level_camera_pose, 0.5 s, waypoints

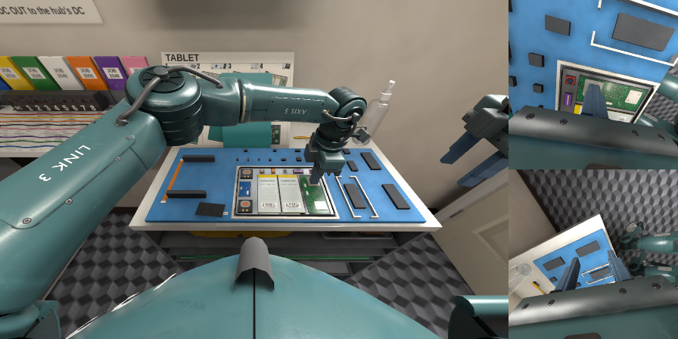R 398 235 231, 1 100 1, -21 1 -98, 51. L 169 358 312, 0 100 1, 0 1 -100, 0. Base. Head 0 46. Camera 388, 0 72 70, 100 0 0
R600559308501600501479501402051 L542589328500600501500501400000 B500500500 E500500

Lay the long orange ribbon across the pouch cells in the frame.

R581565340501600501479501402051 L516580328500600500539500408012
